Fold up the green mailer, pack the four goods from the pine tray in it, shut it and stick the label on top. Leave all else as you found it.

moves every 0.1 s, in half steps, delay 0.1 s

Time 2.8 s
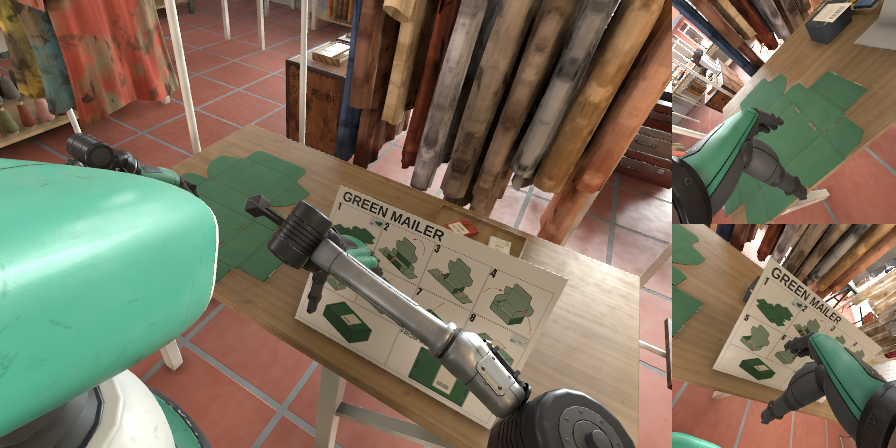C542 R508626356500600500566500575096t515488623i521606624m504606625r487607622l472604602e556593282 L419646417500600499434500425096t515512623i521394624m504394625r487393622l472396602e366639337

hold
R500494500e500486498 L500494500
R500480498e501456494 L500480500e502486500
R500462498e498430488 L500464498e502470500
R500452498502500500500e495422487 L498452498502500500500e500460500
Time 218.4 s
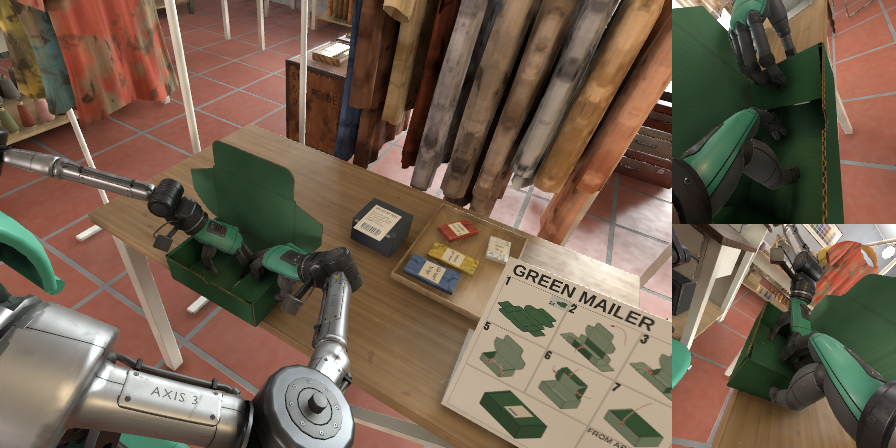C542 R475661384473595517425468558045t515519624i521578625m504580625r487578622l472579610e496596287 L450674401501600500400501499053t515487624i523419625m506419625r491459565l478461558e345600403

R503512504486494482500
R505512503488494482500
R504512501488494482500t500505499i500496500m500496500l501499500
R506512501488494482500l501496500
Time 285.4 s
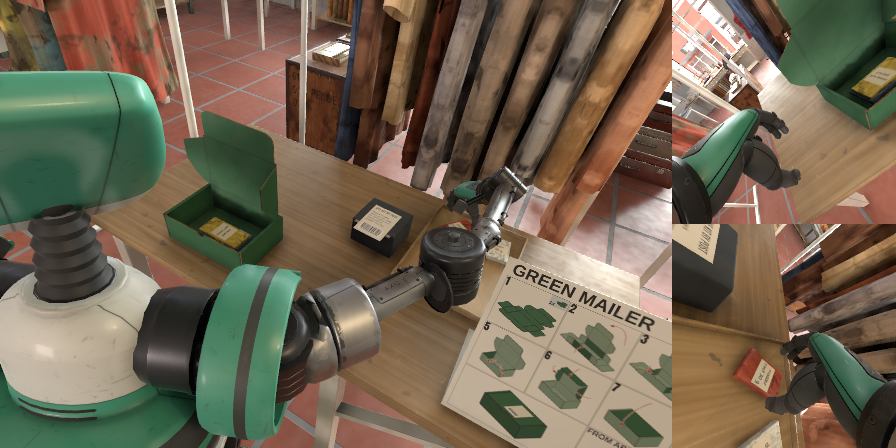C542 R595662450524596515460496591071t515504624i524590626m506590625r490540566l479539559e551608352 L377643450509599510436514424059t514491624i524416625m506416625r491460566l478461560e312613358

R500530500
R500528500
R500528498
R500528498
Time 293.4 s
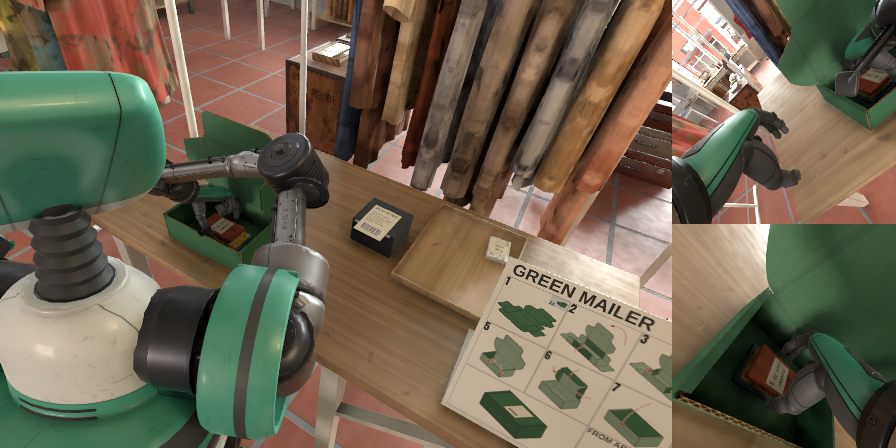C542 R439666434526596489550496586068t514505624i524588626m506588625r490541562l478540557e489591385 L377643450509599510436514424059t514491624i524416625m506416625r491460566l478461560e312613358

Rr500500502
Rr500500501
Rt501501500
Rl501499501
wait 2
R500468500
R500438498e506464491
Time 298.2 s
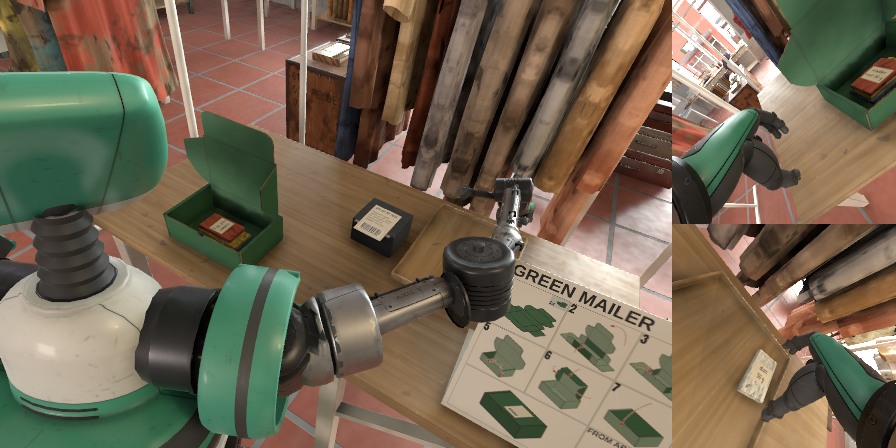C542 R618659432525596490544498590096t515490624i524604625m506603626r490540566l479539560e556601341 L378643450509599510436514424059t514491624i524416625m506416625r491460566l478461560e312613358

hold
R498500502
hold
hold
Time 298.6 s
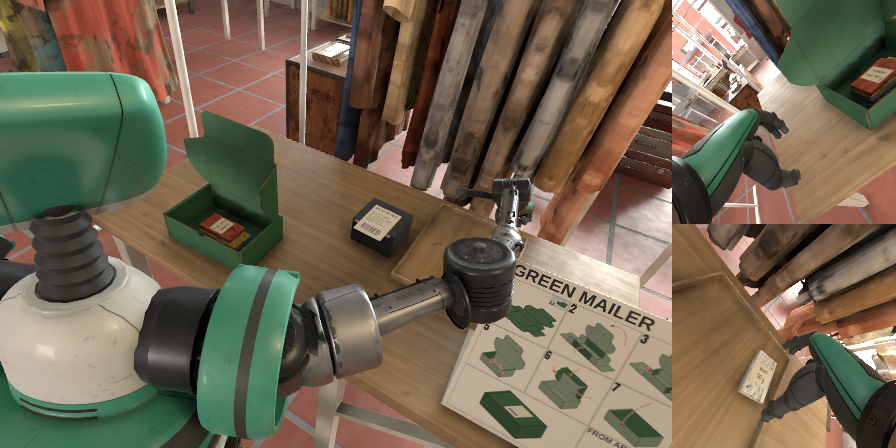C542 R617659433526596490544497590096t515490624i524604625m506603626r490540566l479539560e556601341 L377643450509599510436514424059t514491624i524416625m506416625r491460566l478461560e312613358

hold
R498498502
hold
R500500500
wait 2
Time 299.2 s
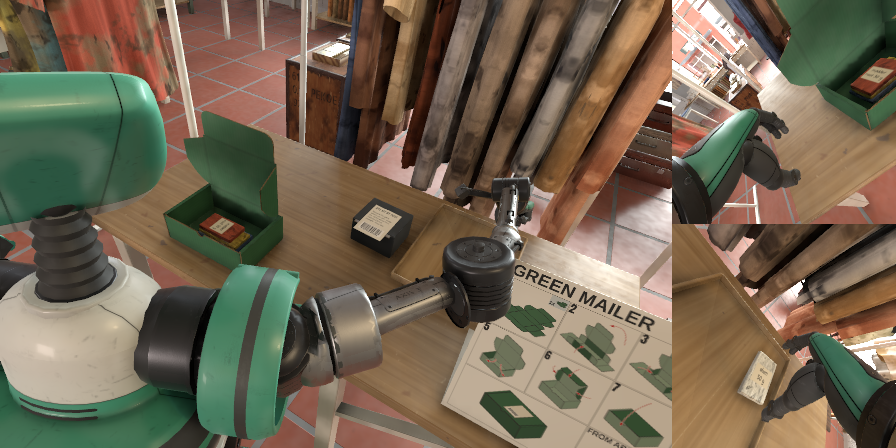C542 R617659433526596490544497590096t515490624i524604625m506603626r490540566l479539560e556601341 L377643450509599510436514424059t514491624i524416625m506416625r491460566l478461560e312613358

R500512500
R500526502500498502500
R500532502
R502530500
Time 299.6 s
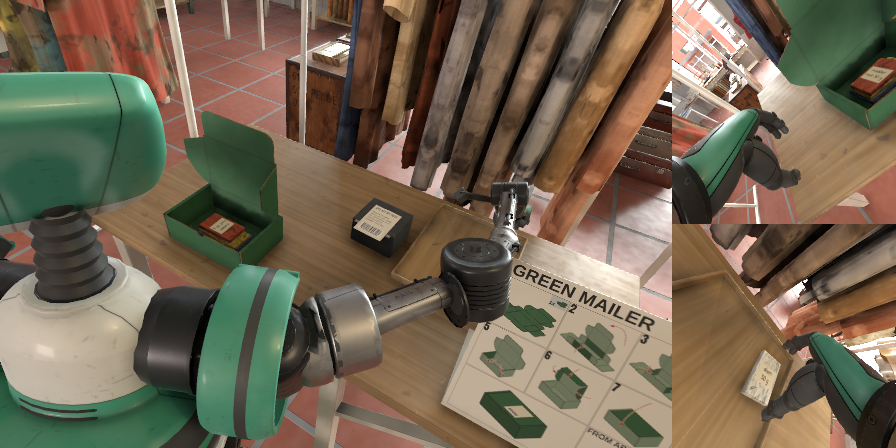C542 R617662433526596490544497590096t515490624i524604625m506603626r490540566l479539560e556602342 L377643450509599510436514424059t514491624i524416625m506416625r491460566l478461560e312613358

R502528500
R500528500
R500528500
R500528500
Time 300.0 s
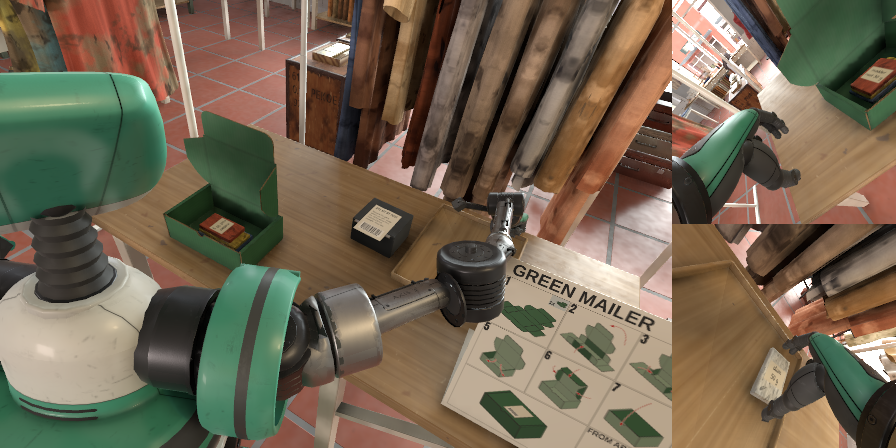C542 R617669433525596490543497590096t515490624i524604625m506603626r490540566l479539560e555605343 L377643450509599510436514424059t514491624i524416625m506416625r491460566l478461560e312613358

R500516500
hold
hold
R500500498t500505501i499495501m500498500
Rt500510501i500490501m500492500
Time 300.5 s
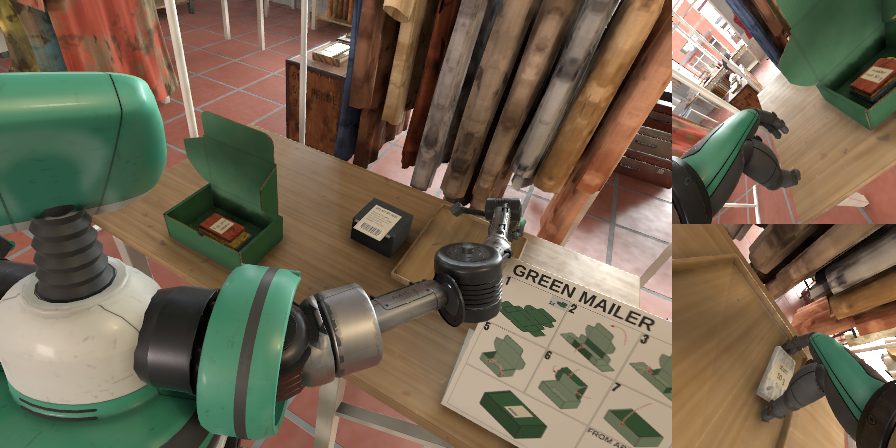C542 R617672433525596491543497590096t515490624i524603625m506603626r490540566l479539560e555606344 L377643450509599510436514424059t514491624i524416625m506416625r491460566l478461560e312613358

Rt500512501i500488501m500489500
Rt500504500i500495500m500491500
Rt500499500i500501500m500501500
Rt500505501i500499501m500499500r500500499l500500499
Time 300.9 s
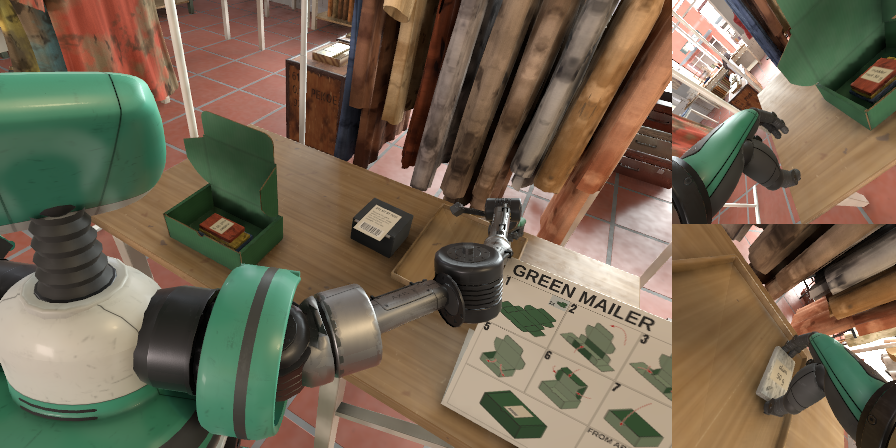C542 R617672433526596491543497590083t515497624i523596625m506595626r490540566l479539560e555606344 L377643450509599510436514424059t514491624i524416625m506416625r491460566l478461560e312613358

Rt500511502i500496501m500497500r500500497l500500497
Rt500514501i500493501m500493500l501500497
Rt501512501r500500497
Rr500500497l501501497
Rr500500497
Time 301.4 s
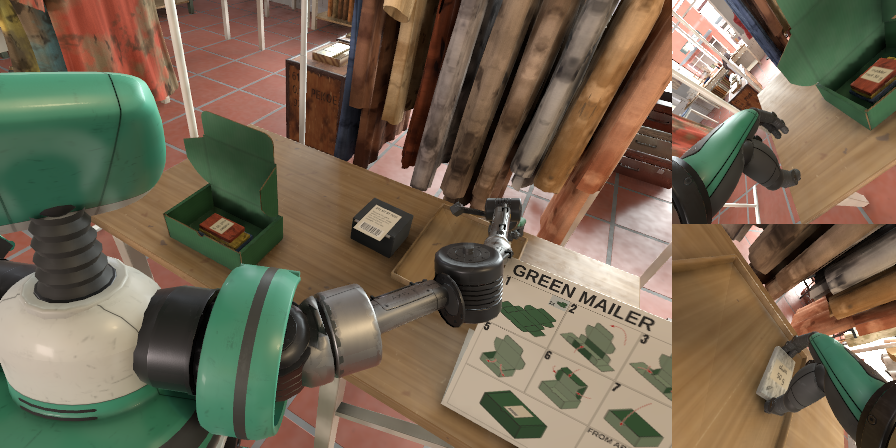C542 R617672433525596491543497590081t515500625i523595626m506596626r490540563l479539557e555606344 L377643450509599510436514424059t514491624i524416625m506416625r491460566l478461560e312613358

Rr500500497l500500498
Rr500500497l500500498
hold
R500500500
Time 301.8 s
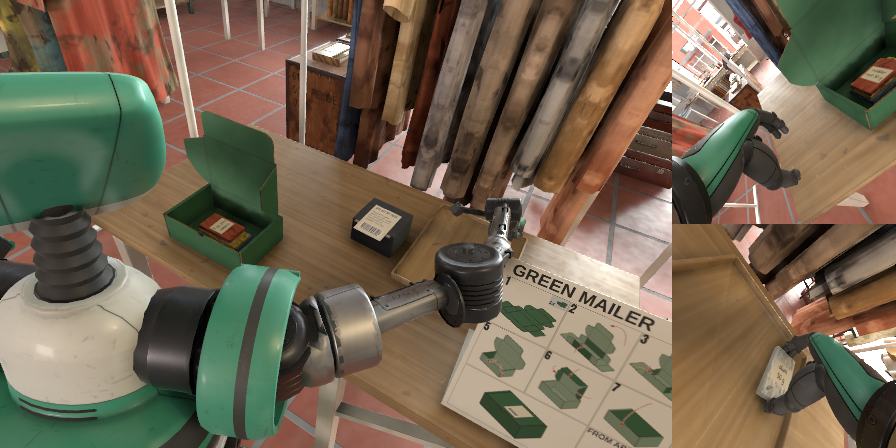C542 R617672433526596491543497590081t515500625i524595626m506596626r490540559l479540554e555606344 L377643450509599510436514424059t514491624i524416625m506416625r491460566l478461560e312613358

R500484500r500501498l500501498
R500466500
R500456500
R500458498r499501499l500501499
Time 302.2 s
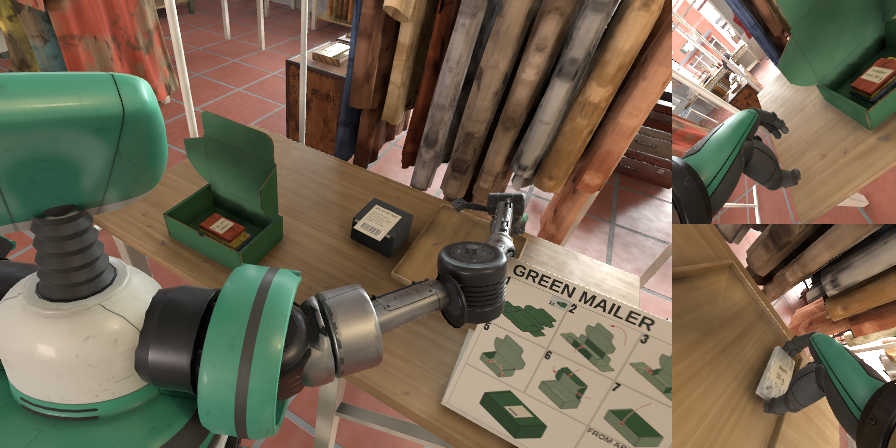C542 R617667433525596491543497590081t515500625i524595626m506595626r491541557l479541551e555605343 L378643451509599510436514424059t514491624i524416625m506416625r491460566l478461560e312613358

R500472500
R500490500
Rr500502499
hold
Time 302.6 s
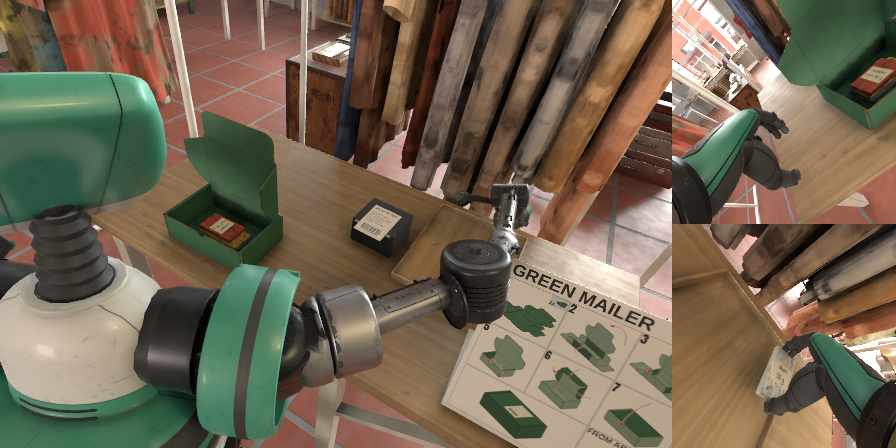C542 R617663433525596491543497590081t515500625i524595626m506595626r490541556l478541551e556603342 L377643450509599510436514424059t514491624i524416625m506416625r491460566l478461560e312613358

hold
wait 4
R483456495e506476480
R464418493
R443416489
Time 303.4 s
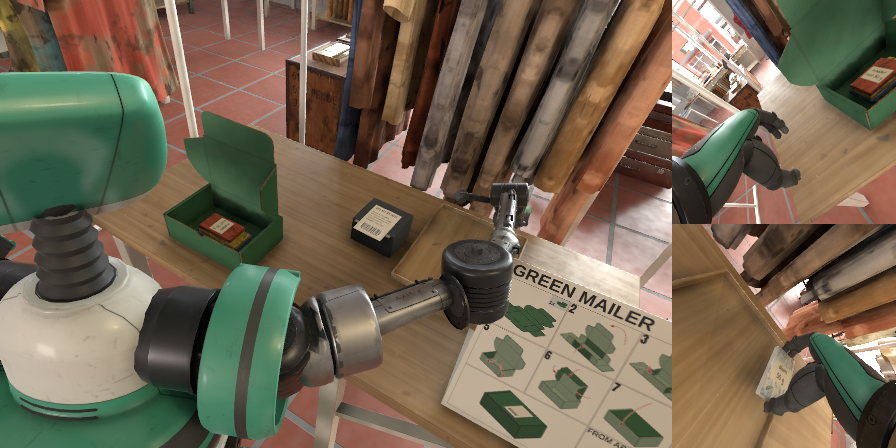C542 R616660433526596490543498590081t515500625i524595626m506595626r490543556l478541551e556601340 L378643451509599510436514424059t514491624i524416625m506416625r491460566l478461560e312613358

R425442485
R411468484500502500500
R399488484
R390496482498502500500
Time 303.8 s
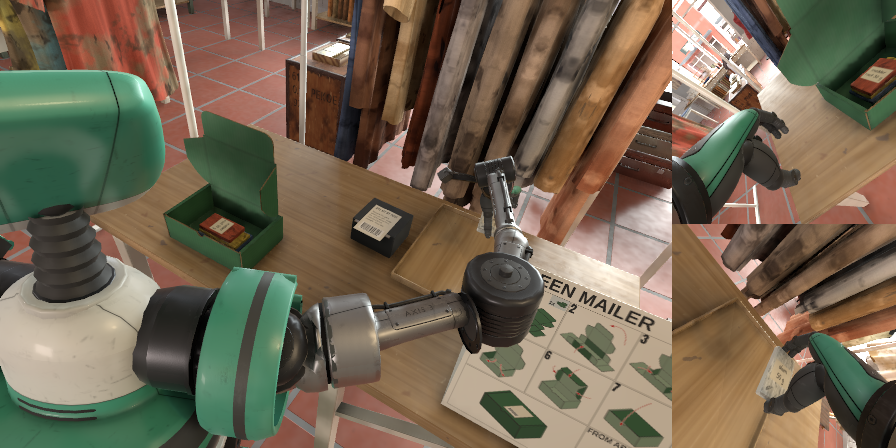C542 R601646430526596491544496590081t515500625i524595626m506595626r490543556l478541551e560599329 L377643450509599510436514424059t514491624i524416625m506416625r491460566l478461560e312613358

R388496480498504502500
R388496480
R390498480498502500500
R390498480498502500500e502494500
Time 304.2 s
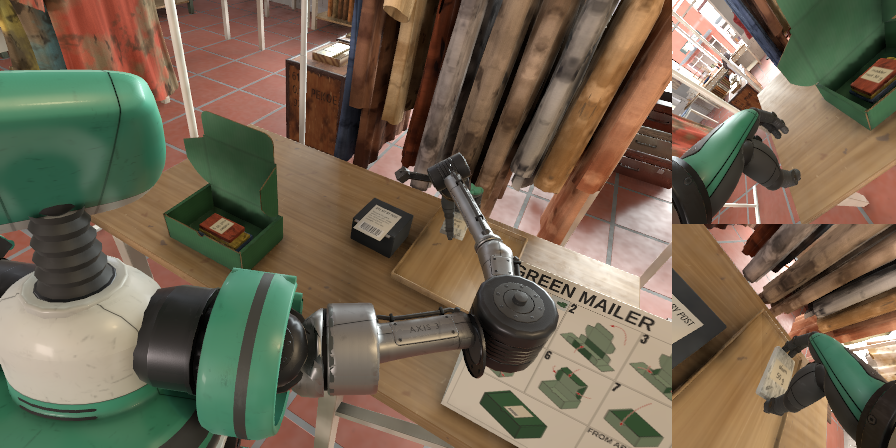C542 R577646425526596491545496589081t515500625i524595626m506595626r490543556l478541551e561601322 L377643450509599510436514424059t514491624i524416625m506416625r491460566l478461560e312613358

R390498480498504502500e499490506
R390496480e497486515
R390498480498502500500e495482524 Le498500500
R388496482498502500500
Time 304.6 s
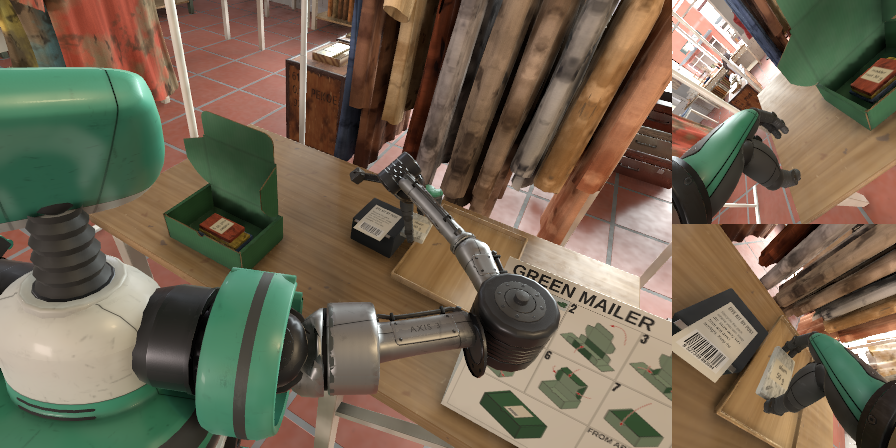C542 R553646420525596490547497588081t515500625i524595626m506595626r490543556l478541551e561600323 L377643450509599510436514424059t514491624i524416625m506416625r491460566l478461560e312612358

R390498482498504500500
R388496482
R387498478
R389496478500502502500e474464561
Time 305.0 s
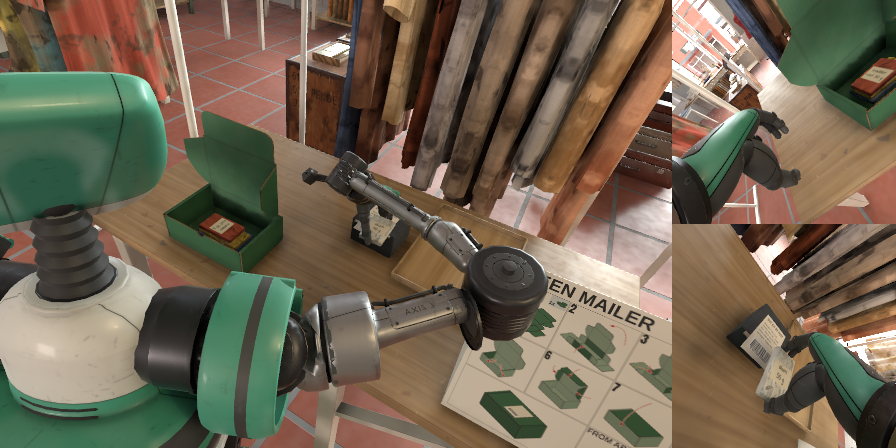C542 R530645416526596489549497587081t515500625i524595626m506595626r490543556l478541551e558595332 L378643451509599510436514424059t514491624i524416625m506416625r491460566l478461560e312612358

R390496480e465458568 Le500506500
R390498482498502500500e458460574
R392500479498502500500e449468578
R393502475e444472575
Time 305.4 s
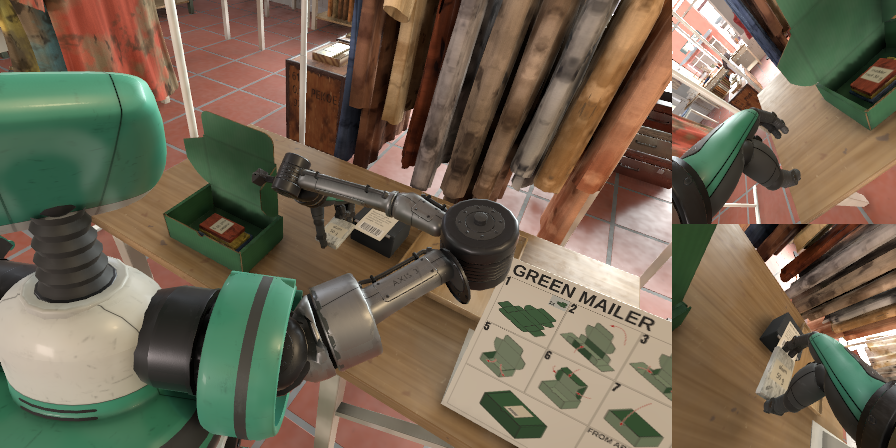C542 R505645411525596489550497586081t515500625i524595626m506595626r490543556l478541551e551587346 L377643450509599510436514424059t514491624i524416625m506416625r491460566l478461560e312613358

R394504471e435472573
R394506469e427470570
R394508471e413462565
R395506485e404466561
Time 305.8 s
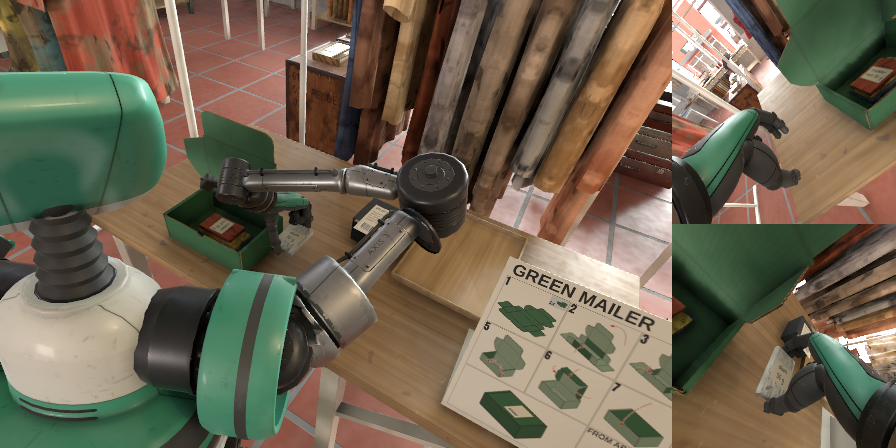C542 R482646404525596489551497586081t515500625i524595626m506595626r490543556l478541551e537580362 L378643450509599510436514424059t514491624i524416625m506416625r491460566l478461560e312613358

R399504504500502502500e398464550
R404504530e399478543
R411502553e406498540
R425504571e417514535
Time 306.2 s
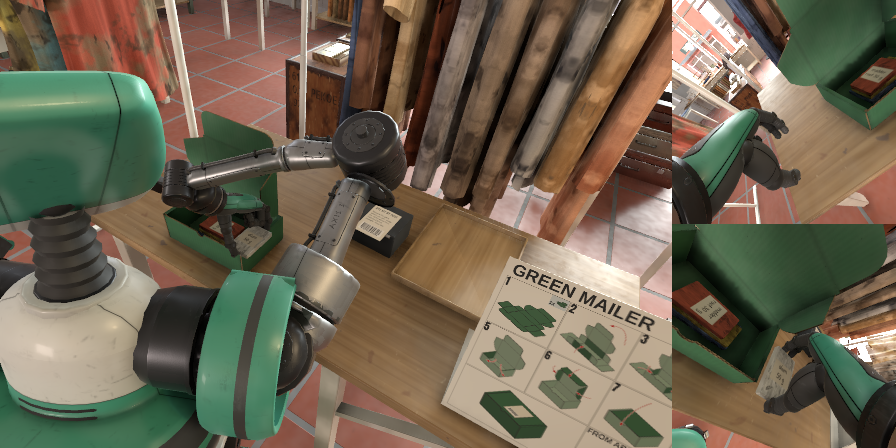C542 R460648405525596488552497586081t515500625i524595626m506595626r490543556l478541551e514573374 L377643450509599510436514424059t514491624i524416625m506416625r491460566l478461560e312613358

R438504586e428520529
R448506596e436526525
R459512596e444538526
R472534573502498500500e458544523
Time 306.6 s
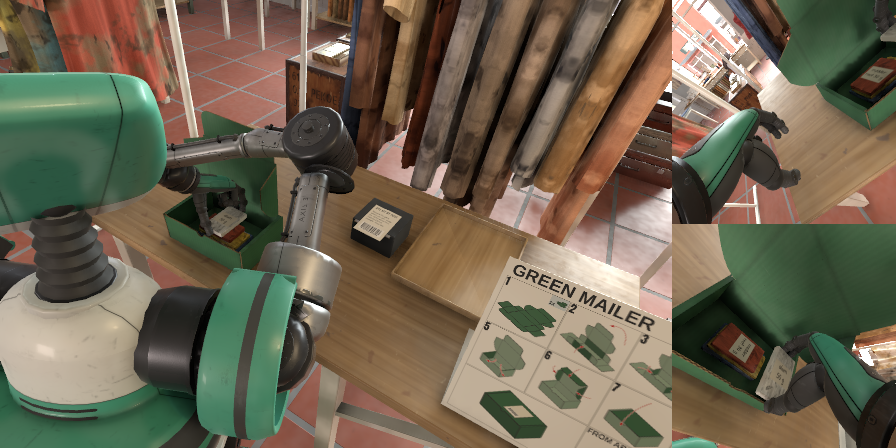C542 R444649422525596487552498586081t515500625i524595626m506595626r490543556l478541551e497577380 L377643450509599510436514424059t514491624i524416625m506416625r491460566l478461560e312613358

R487554546
R497562523
R502550510t499508501i499496501m500495500
R504530499t500503500i500499500m500498500
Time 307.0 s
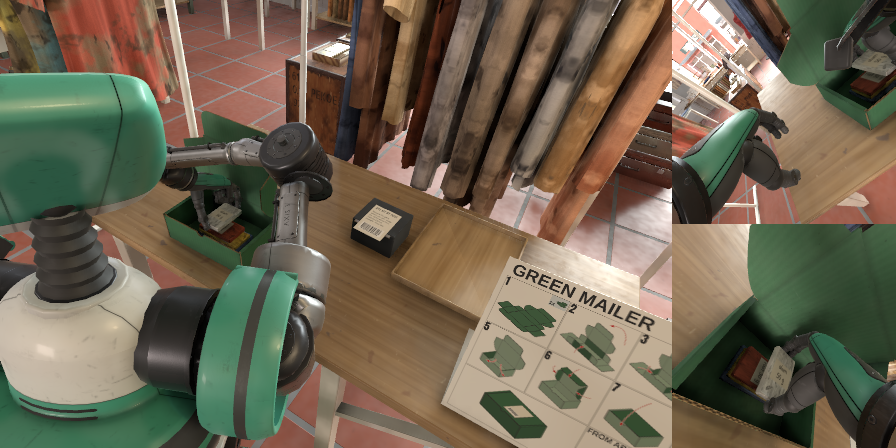C542 R440657433525596487551498586081t515500625i524595626m506595626r490543556l478541551e490586384 L377643450509599510436514424059t514491624i524416625m506416625r491460566l478461560e312613358

Rt500499500i500501500m500501500
Rt500499500m500502500
Rt500499500i500502500m500502500
Rt500498500i500502500m500503500
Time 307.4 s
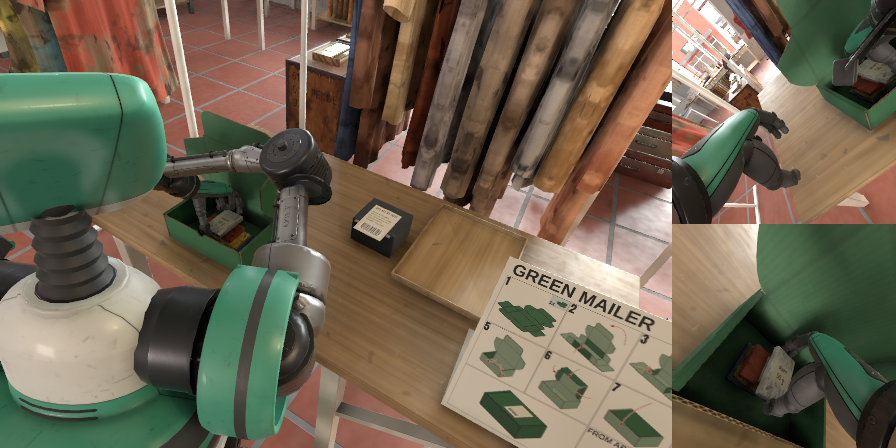C542 R440663433525596488551497586084t515498625i524597626m506597626r490543556l478541551e490588385 L377643450509599510436514424059t514491624i524416625m506416625r491460566l478461560e312613358

Rt500495500i500504500m500506500r500499501l500499501
Rt500495500i500504500r500499502l501497503
Rt500496499i500503499r500498506l500499504
Rr500499504l500499503
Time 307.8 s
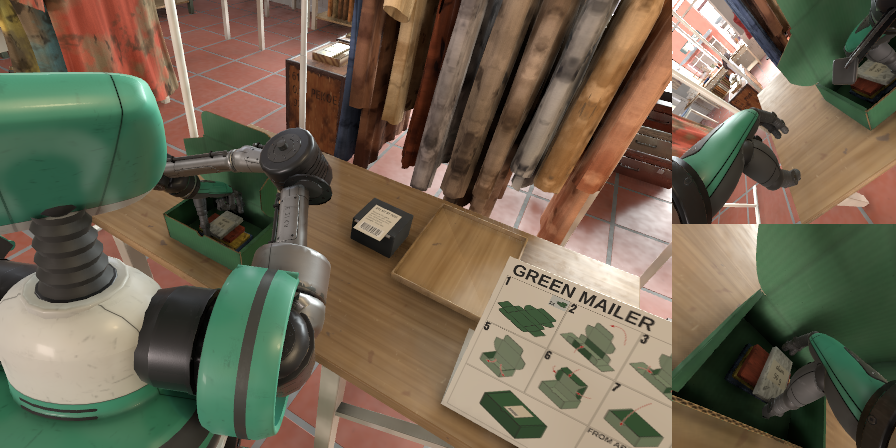C542 R440663433525596488551497586094t515493624i524601626m506602626r490542557l478540552e490588385 L377643450509599510436514424059t514491624i524416625m506416625r491460566l478461560e312613358

Rl500500505
Ri500504499r500500502
Rl501500504
Rr500500502
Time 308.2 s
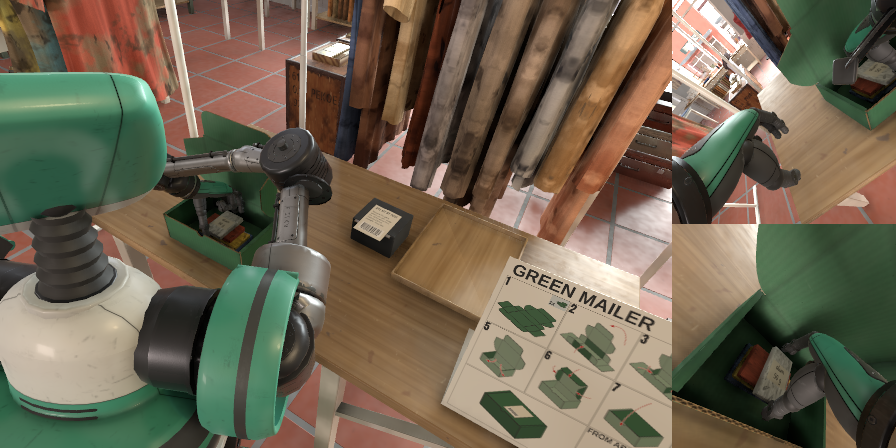C542 R440663433525596488551497586095t515491624i523599626m506603626r490541561l478539557e490588385 L377643450509599510436514424059t514491624i524416625m506416625r491460566l478461560e312613358

Rr500500502
Rr500500502
Rr500500502
hold
Rr500499501
R500494500 L501498504t501502500i500498500m500498500
R500468500 L499488525500498500500t501503500i500497500m500496500
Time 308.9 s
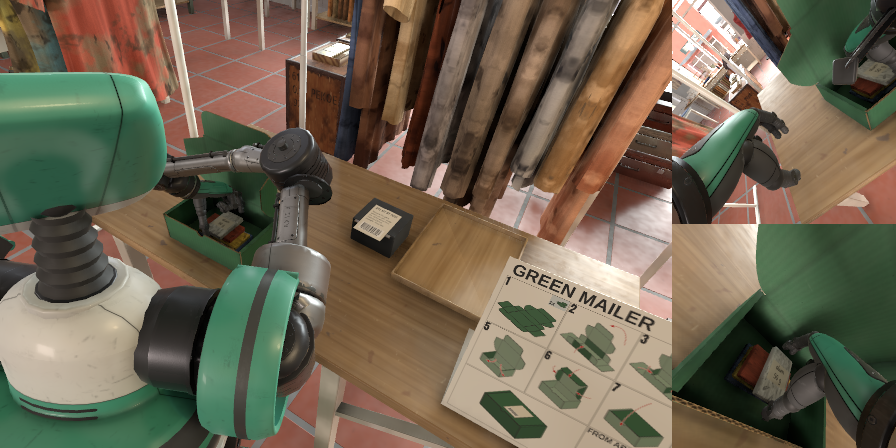C542 R440663433525596488551497586096t515491624i524603625m506603626r490541565l479539560e490588385 L377643450509599510436514424059t514491624i524416625m506416625r491460566l478461560e312613358

R498442500t500505500i500498500m500498499 L499476545500496500500i500497500m500497500
R494440493509494502500t500510500i500493500m500493499e512462489 L499472555500494500500
R489450486519488504500t500513500i500489500m500488500e517458484 L500474557500494500500
R484466481529482504500t500513500i500489499m500487500 L500472557502494502500
